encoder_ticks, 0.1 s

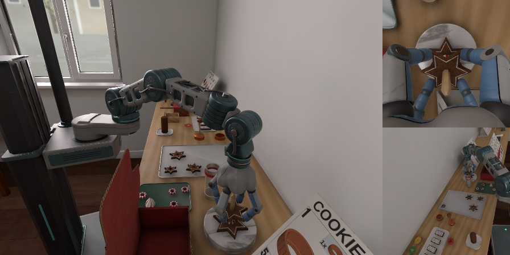R joints 25 37 60 49 0 71 -1, 462 -533 88, 0 0 -100, 49 -87 0, 71, tips 0 -45 157, 45 0 158, 0 45 157, -45 0 157. Torso joints 574. Base. Camera 190 -887 540, 33 85 -42, 93 -35 2
2328,2469,2726,2607,2047,2859,2041,71,0,-45,157,45,0,158,0,45,157,-45,0,157,574,0,0,2048

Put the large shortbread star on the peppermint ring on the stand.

2324,2475,2752,2619,2047,2819,2040,57,0,-44,156,40,-1,157,0,41,156,-41,-1,156,574,0,0,2048
